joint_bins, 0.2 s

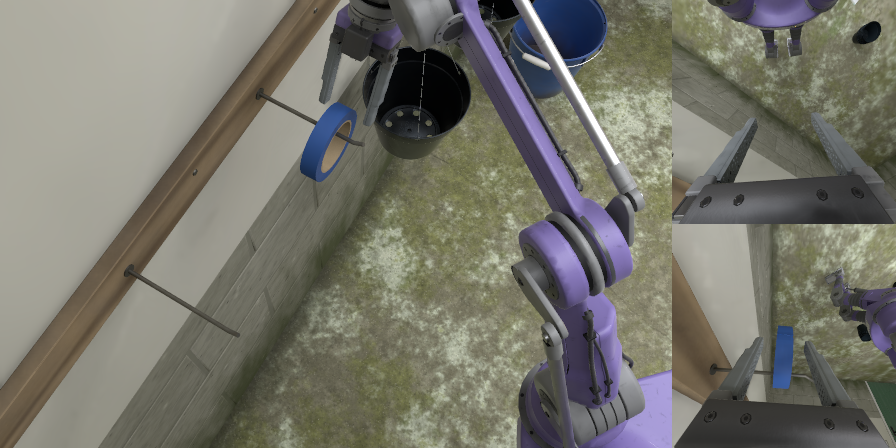R joints 78 20 72 29 102 -121, 185 -615 1167, 30 30 -91, -71 71 0, 60. L joints -36 3 41 -5 83 37, 286 -14 1287, 0 0 -100, 0 100 0, 80. Torso joints 274. Camera 330 -85 2062, -9 -37 -92, -97 24 -1

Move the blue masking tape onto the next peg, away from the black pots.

125 122 141 129 126 131 191 128 128 128 128 128 128 255 128
